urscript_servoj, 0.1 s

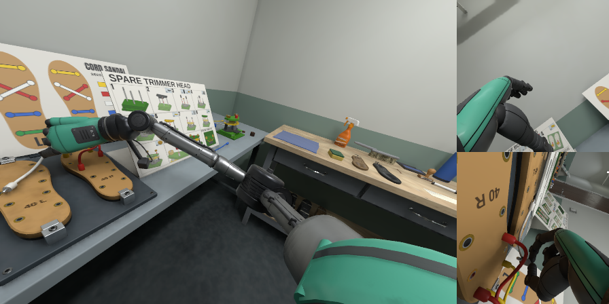R joints 88 37 -59 84 100 -40 -106, 725 -39 84, 87 31 -39, -34 94 -2, 0, tips 18 38 107, 23 52 109, 7 45 62, -10 43 56, -22 42 51. L joints 149 65 -64 117 67 -85 49, 474 236 453, 76 1 -66, -66 0 -76, 96, tips 15 12 123, 21 -106 124, 4 -106 125, -13 -107 122, -28 -104 102. Torso joints 115. Base. Head -46 13. Camera 208 -67 323, 58 -69 -43, -68 -70 22
servoj([1.5367, 0.6462, -1.0234, 1.4685, 1.7453, -0.7044, -1.8429]) # right
rq_move(255) # right
set_thumb([0.018, 0.038, 0.107]) # right
set_index([0.023, 0.052, 0.109]) # right
set_middle([0.007, 0.045, 0.062]) # right
set_ring([-0.010, 0.043, 0.056]) # right
set_little([-0.022, 0.042, 0.051]) # right
servoj([2.6024, 1.1356, -1.1097, 2.0381, 1.1722, -1.4798, 0.8468]) # left
rq_move(0) # left
set_thumb([0.015, 0.012, 0.123]) # left
set_index([0.021, -0.106, 0.124]) # left
set_middle([0.004, -0.106, 0.125]) # left
set_ring([-0.013, -0.107, 0.122]) # left
set_little([-0.028, -0.104, 0.102]) # left
set_torso([0.115])
set_base([0.000, 0.000, 0.0000])
set_head([-0.7946, 0.2354])

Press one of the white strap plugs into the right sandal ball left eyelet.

servoj([1.4999, 0.6434, -1.0237, 1.4682, 1.7413, -0.6606, -1.7772]) # right
set_thumb([0.019, 0.048, 0.102]) # right
set_index([0.021, 0.044, 0.103]) # right
set_middle([0.007, 0.046, 0.063]) # right
set_little([-0.021, 0.042, 0.051]) # right
